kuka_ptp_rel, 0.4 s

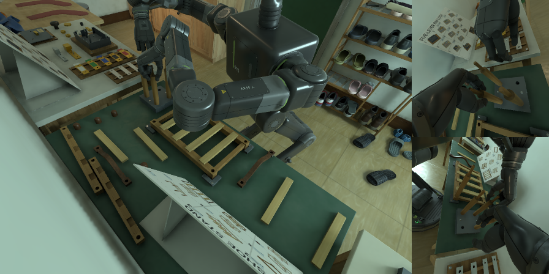R joints 66 83 -42 116 122 -81 -49, 364 -310 172, 0 0 -100, 14 99 0, 34, tips 14 22 125, 24 71 125, 7 72 125, -10 40 66, -21 39 60. L joints 98 -1 -80 104 58 -84 66, 398 -172 161, 0 0 -100, -79 62 0, 16, tips 15 -30 125, 24 -60 126, 7 -61 125, -10 -40 63, -21 -39 57. Torso joints 191. Base. Camera 533 550 635, -32 -58 -75, -91 41 7

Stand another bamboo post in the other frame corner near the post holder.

R: GRIP(34.1)
L: PTP_REL {A1 0.77, A2 -0.19, A3 0.94, A4 -0.25, A5 0.95, A6 -0.66, A7 -0.31}
L: GRIP(1.2)
L: SET_ring({ring_x 0.0, ring_y -1.0, ring_z -1.7})
L: SET_little({little_x -0.2, little_y 0.5, little_z -1.5})
